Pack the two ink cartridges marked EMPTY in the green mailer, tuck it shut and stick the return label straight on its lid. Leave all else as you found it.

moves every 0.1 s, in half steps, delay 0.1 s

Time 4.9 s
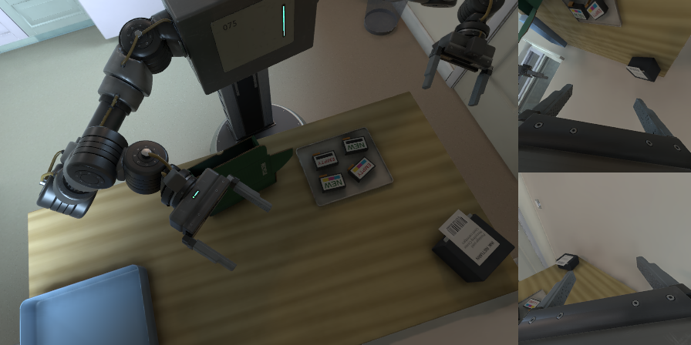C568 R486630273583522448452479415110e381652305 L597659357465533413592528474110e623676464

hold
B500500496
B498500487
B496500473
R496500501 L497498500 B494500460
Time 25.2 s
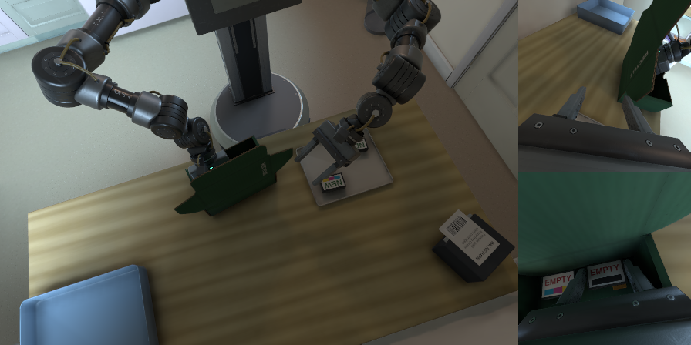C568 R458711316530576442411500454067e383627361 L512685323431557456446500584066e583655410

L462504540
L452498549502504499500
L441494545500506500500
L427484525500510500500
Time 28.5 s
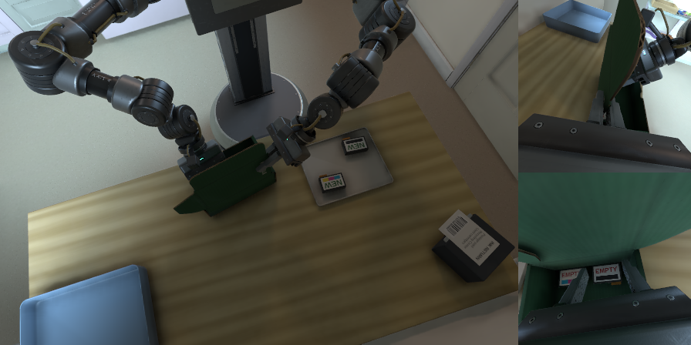C568 R453693318537577449419500441047e371617367 L483678325426557465458501591007e565649401

R436436479505458504460
R441446469502458503467
R441454459501460502500
R440460454502460503500
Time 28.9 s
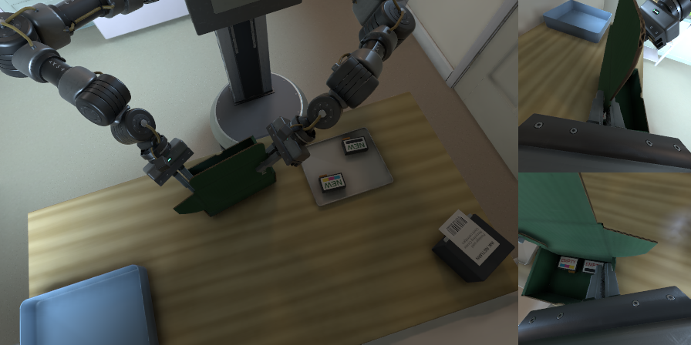C568 R441682312548579463439500421000e359614375 L483678325426557465458501591007e565649401

R442462453502460503500
R446462452502458503500
R452466451501458502500
R475472441501460502500
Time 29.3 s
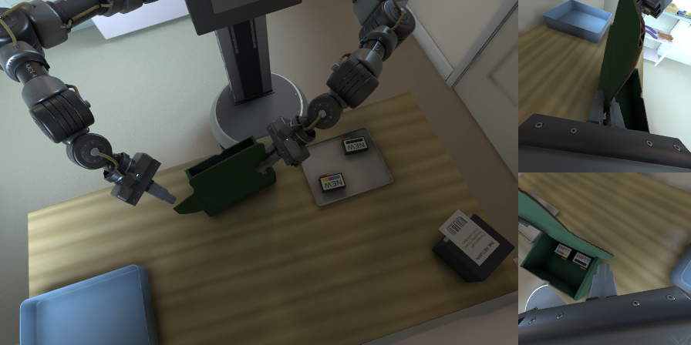C568 R430674302555581479464500407000e362611374 L483678325426557465458501591007e565649401

R505482435501464504500
R538500443501466504500
R558516464500470503500
R560532491501472502500
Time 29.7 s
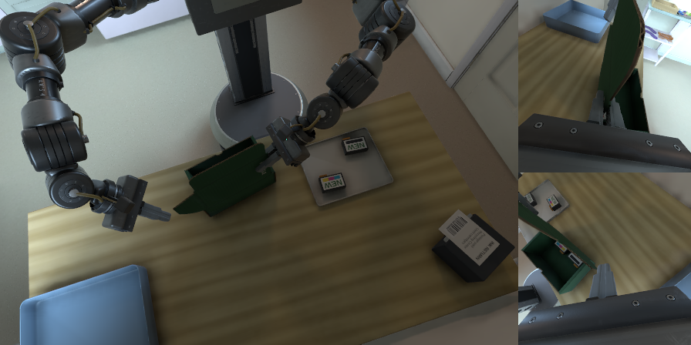C568 R435673292557582493488500401000e383610364 L483678325426557465458500591007e565649401

R549536517500474500500
R517524547498476494500
R483506569499480488500
R466494573501488484500
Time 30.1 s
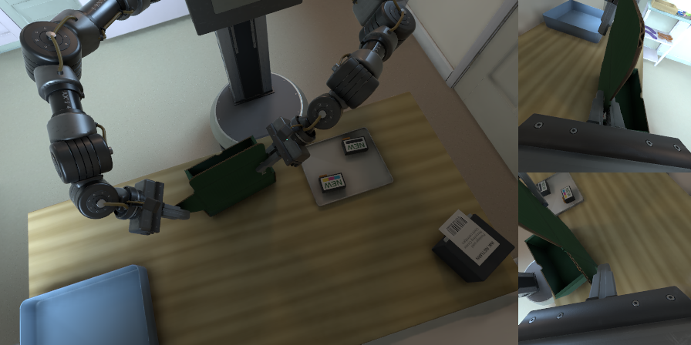C568 R439678299560580502505500400000e381612364 L483678325425557466459501591007e565649401

R474496570501496484500 L502506499502498499500
R495500565501504484500
R515500563501508484500
R532500548502510489500 L505506497
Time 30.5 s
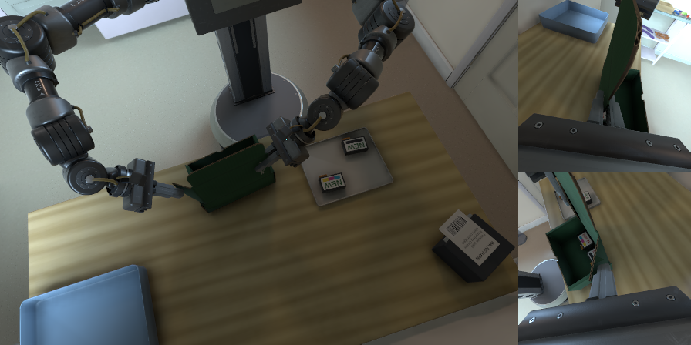C568 R438677312568573502504499400000e363615372 L483678325424557467461500592007e565649401

R540500535503508493500 L505506497500492497500
R527506525502504496500 L501506504487494492500
R506514523 L496508515474496484500
R490522520 L491510521463496480500
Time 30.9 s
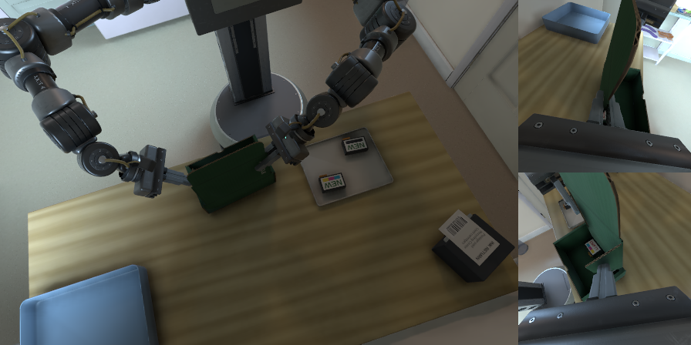C568 R442678318571571500500500400000e358618374 L482678327428557461459510591007e568651402

R488524521 L489512523462498478500
R491526519 L489514523463500480500e524516513
R493528517 L489516523463500480500
R492530516 L489518523463500480500
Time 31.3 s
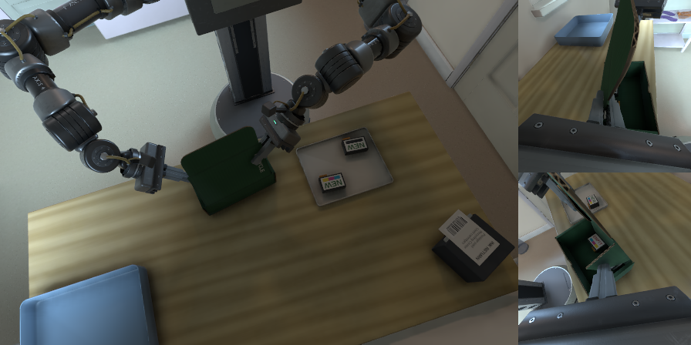C568 R440683322571570500500500400000e355621376 L480679331436554445461539584007e573655405

R489524508500502500500 L489520523463500480500
R479492474500504500500 L490522520466500480500
R472454444500508500500 L490522520464500481500
R490420455500516500500 L491524519464502481500
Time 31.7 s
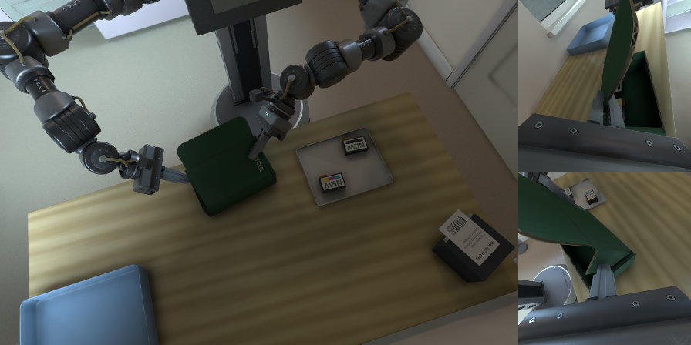C568 R436682318571570498497500400000e355621376 L478682335443547432468564570007e575661407

R517410496500520500500 L494524519467502482500
R545430539498516501500 L498518514479500488500
R559460566 L499510508
R568480577
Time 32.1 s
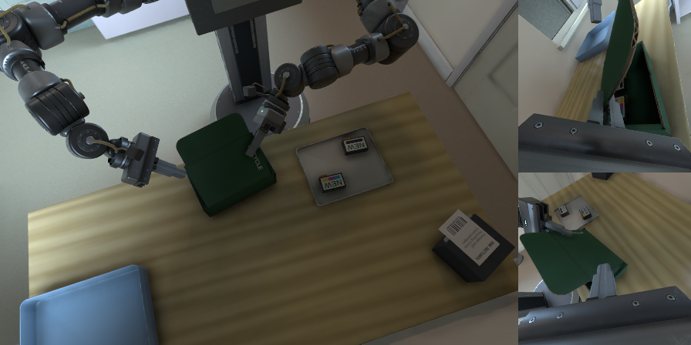C568 R443669323570571490487499401000e353616379 L477685338447540425474577559007e575667409

R569484576
R569484576
R569484576
R568482577
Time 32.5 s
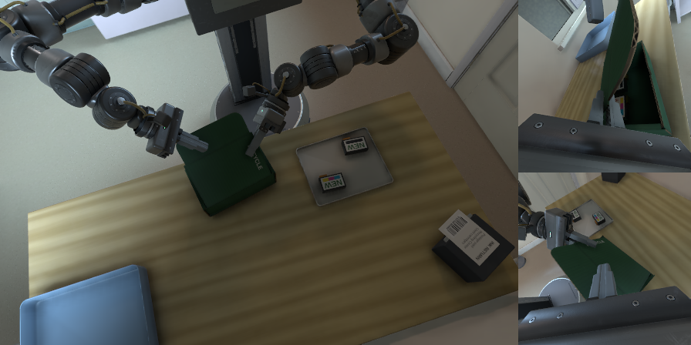C568 R456666339570571490487499401000e354615379 L477685338447540425474577559007e575667409

R564484572e526478489
R541490547e517482493
R518496519
hold
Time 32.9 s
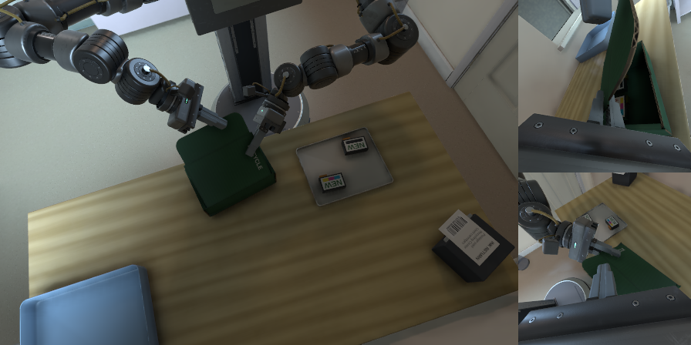C568 R465663349570571490487499401000e357611377 L477685338447540425474577559007e575667409

hold
hold
R490528517
R483554534502502499500
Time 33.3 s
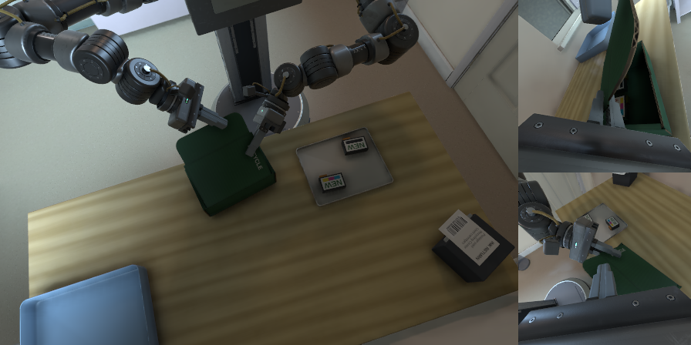C568 R465665350570571491487499401000e357612377 L476685338447540425474577559007e575667409

R482566533
R490560520
R495558506
R502554496
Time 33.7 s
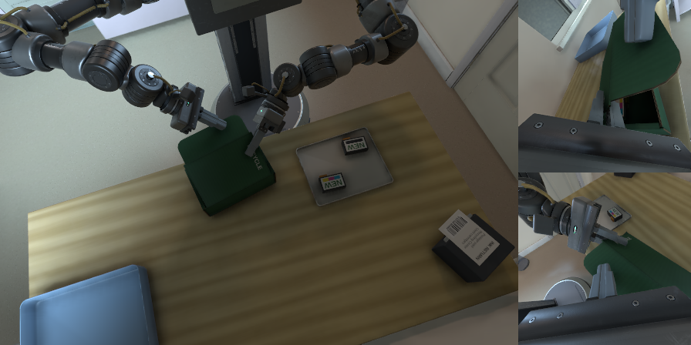C568 R462676354571570490486500401000e353619378 L476686338447540425475577559007e575667409

R507550485e514518485
R509546479e522514482
R513542473e523510481
R511538475e522512482 L502500499498500501500
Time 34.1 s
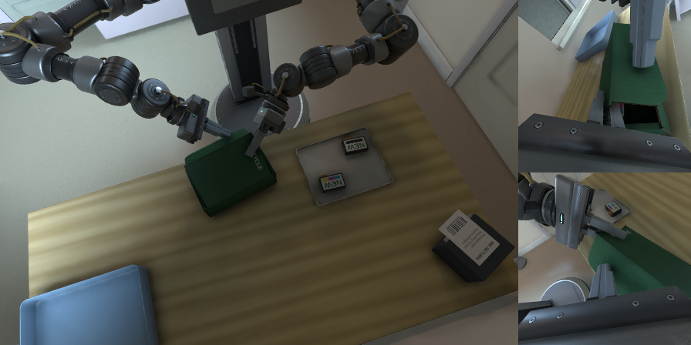C568 R464685351571570490486500401000e356623375 L477686338447540425475577559007e575667409

R507536485 L498506504488500497500
R499540498 L494514509476502490500e504526512
R496540505 L490518514469502488500e503534515
R496532508 L490518517468502486500e499538516
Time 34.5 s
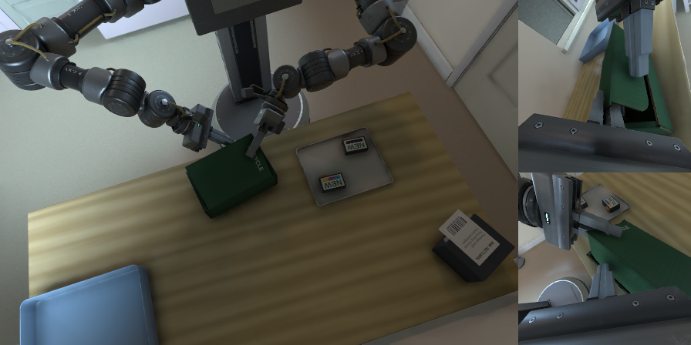C568 R464691350571570491487500401000e357626373 L476689338450533420481586547007e575671411

R491500509 L492516513472502488500
R490466507 L495514511479502491500
R495444489 L497512510488502494500
R500446476 L499506506
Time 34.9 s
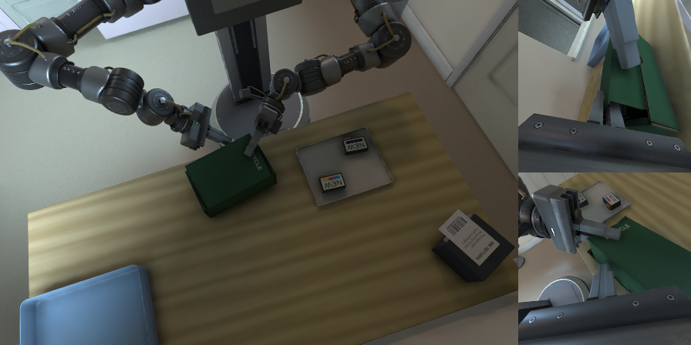C568 R463687350571570491486500401000e355624375 L475691340452524416487593534007e575676413

R505450462
R507458458
R502490452
R497526451
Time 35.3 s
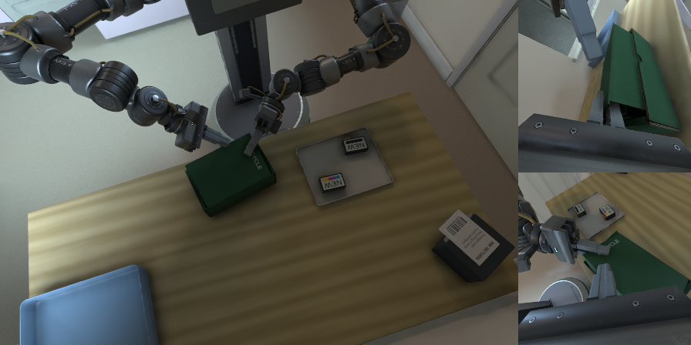C568 R464680342570570491486500401000e358621374 L475691340452524416487593534007e575676413

R496534466 L500502500
hold
R500500497
R500498500
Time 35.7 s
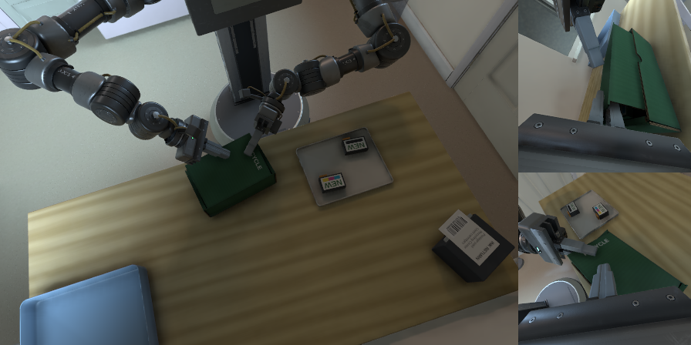C568 R463684338570570491486501401000e359623373 L475691340452524416488593534007e575676413

hold
R498504501 L500502500500500500517
R498510504 L500500500
R499510506 L501500502
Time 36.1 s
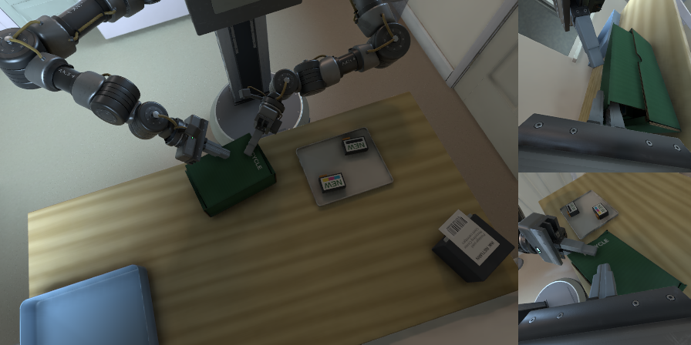C568 R463685338570570491486500401000e359623373 L475691340452524416488593534009e575676413

R500506503 L503498505
L516490526
L536482560
R500504500 L555476581
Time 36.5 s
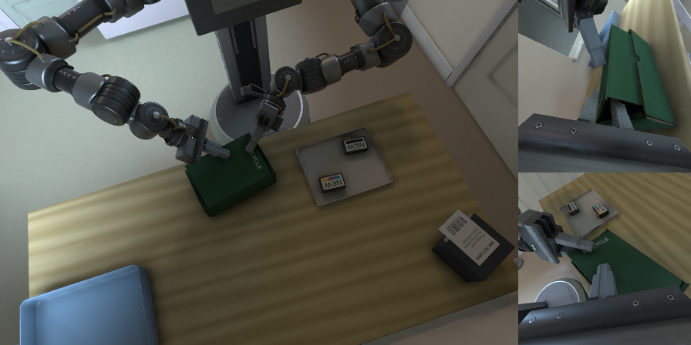C568 R463685338571570491486500401000e359624373 L478690346452524416488593534024e579677415

R500508503 L564476582
R499520506 L575478547502494499510e566480537
R495536511e499510498 L589484493504480495500e554460520
R495546511 L602486449504470492500e539446506
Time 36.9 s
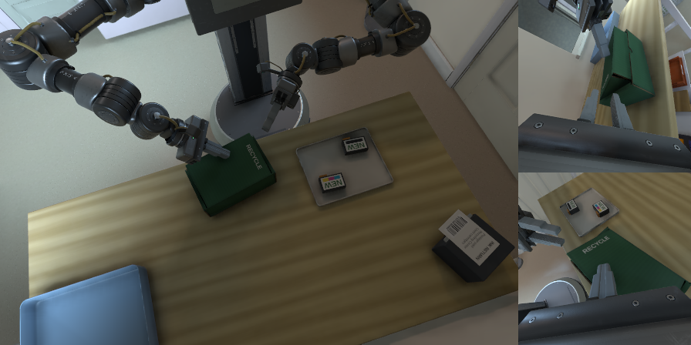C568 R463689339570570490486500401000e358625373 L493685355457526414487593534024e592673423

R496544508 L604488435504466492500e531448502
R496538505 L607490436504464492500
R500526503 L602492439506466491500
R498520501 L600492441506466491500
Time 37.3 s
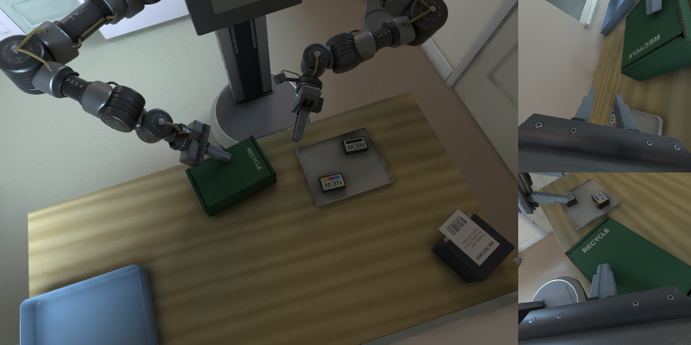C568 R462696341571570490486500401000e358628372 L514683343479530407484593534034e597664423

R500512500 L600492441506466491500
R496492498 L599498442506466491500
R491458494 L600498441504466492500
R476436480501498502500 L596500441505466494500e492496489
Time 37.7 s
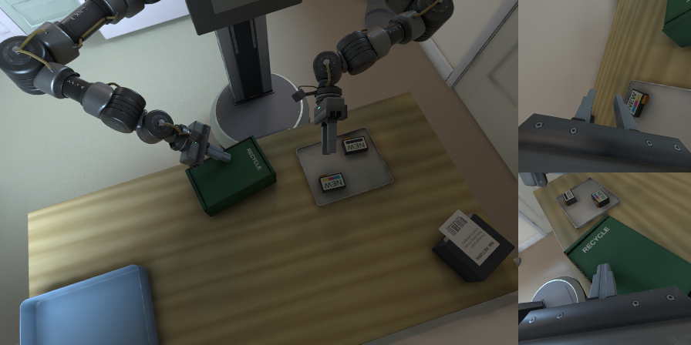C568 R461693340570570490486500401000e357627373 L534682331503534406482593533034e597662423

R454444464500496500500 L594498445505466494500
R438462448500494500500 L594498445506468491500
R431472441500494500500 L592502446506468491500
R433474440500494500500 L591504445504468492500
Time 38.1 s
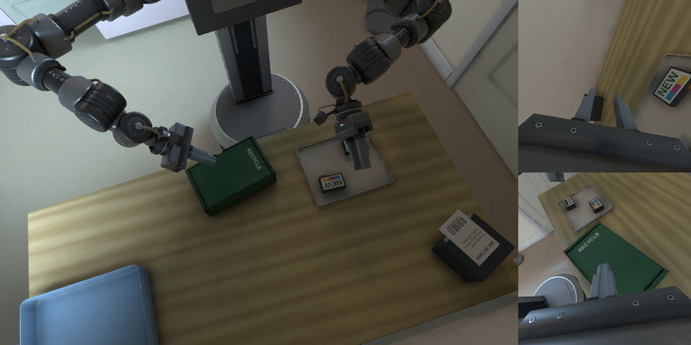C568 R450684331571570493490500401000e353624377 L553682320526537411479592532034e595660420

R434472442500494500500e497480507 L592506446504468492500
R435472443498494501500 L590504448504470492500
R434470442498494501500 L588506447504470492500
R446478455500494500500 L586508448504468492500
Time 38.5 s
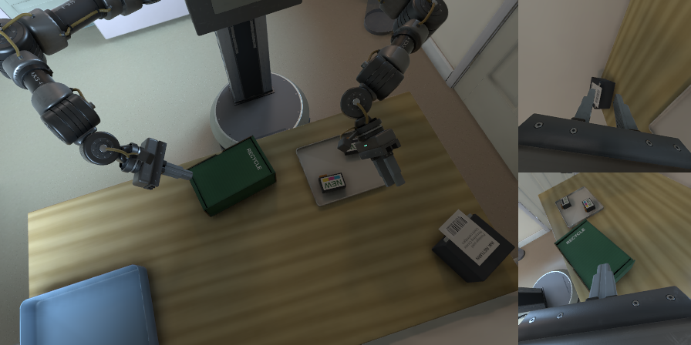C568 R437679319571570496494500400000e353620378 L572683310546538419477593530034e590658415

R471488474 L586510448504468492500
L567506459504476495500
R501500502 L535502480
hold
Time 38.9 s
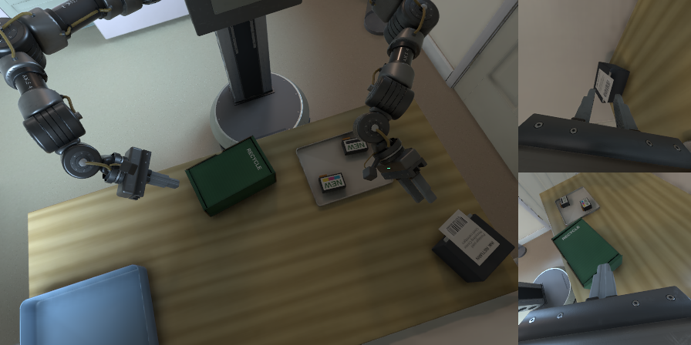C568 R433677316571570497496500400000e354619377 L585685302559538429475592529034e583655410

L501498502499500498500
hold
hold
hold
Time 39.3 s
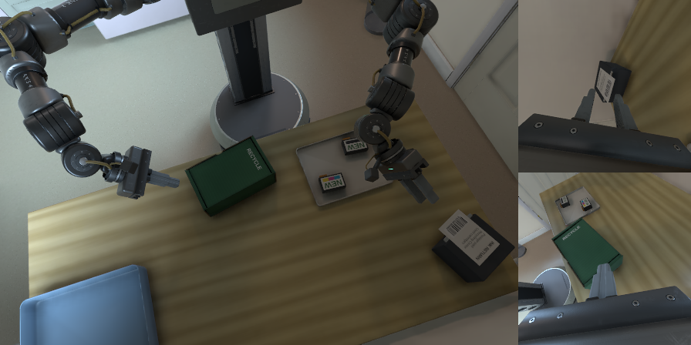C568 R433677316571570497495500400000e354619377 L585684302560537429476593529034e583655410

hold
hold
R501500502
R501500502
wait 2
L534526486
L567550469
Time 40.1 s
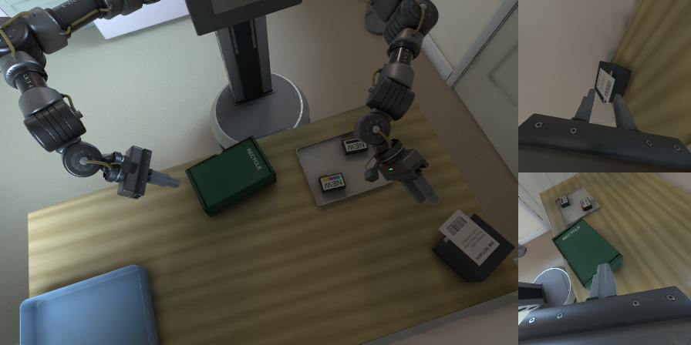C568 R433677316571570497495500400000e354619377 L586686301560537429476593529034e582655410

L580558457
L566544455
L545524463
L527510473500502500467
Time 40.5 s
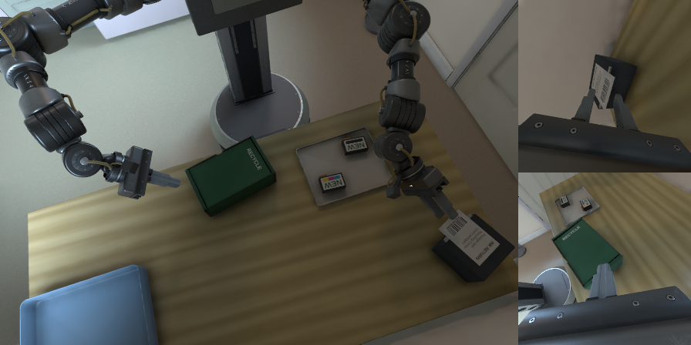C568 R434677316571570497495500400000e354619377 L600695293560537429476593529034e576656406

L514502482
hold
hold
hold
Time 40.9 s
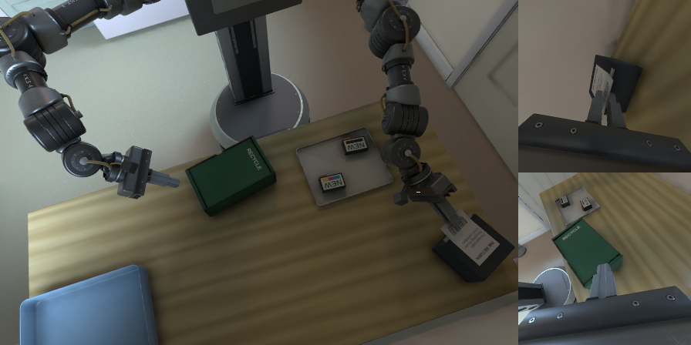C568 R434677316571570497495500400000e354619377 L602695291559537429476593529000e572656405

L500502500
hold
hold
hold
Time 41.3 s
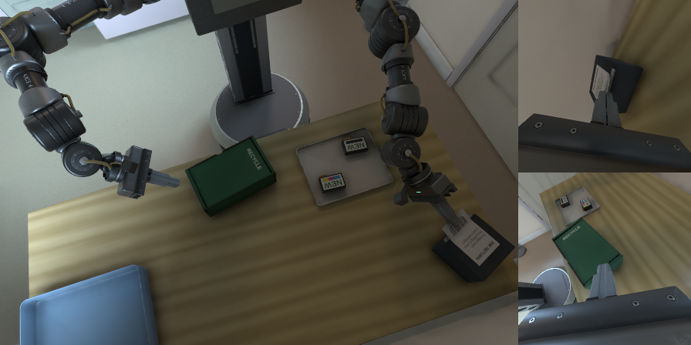C568 R433677316571570497495500400000e354619377 L602695291559537429476593529000e572656405

hold
L498482504
L490460510500502500500
L468432518500516500500e567458525
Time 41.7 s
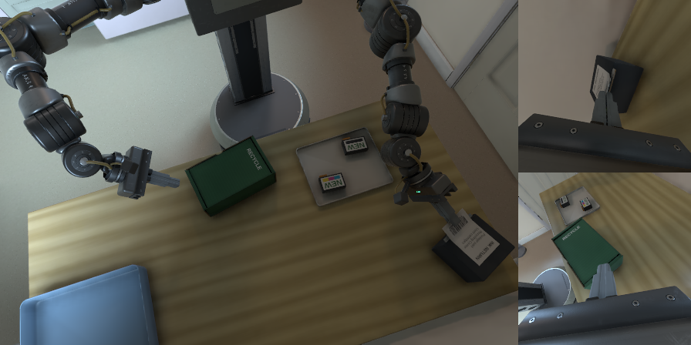C568 R434678316571570497495500400000e354619377 L602692291559537428476593529000e575655406

L445422527500530500500
L429426528500538500500
L418444529501540502500
L407464528501542502500
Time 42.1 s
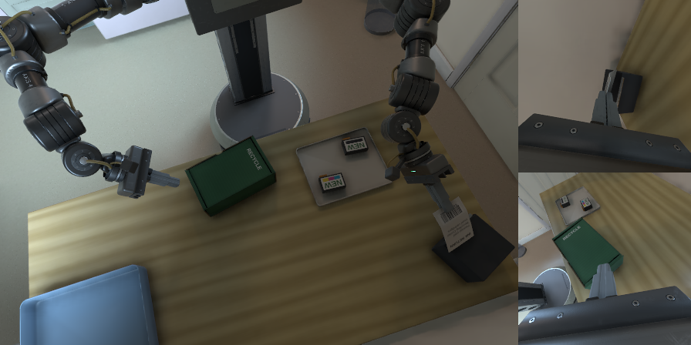C568 R434677316571570497496500400000e354619377 L588678296541537417483593533000e590647414

L399482528500542500500
L394494527500540500500
L391500529500540500500e514496512
L389502530500540500500e509496509
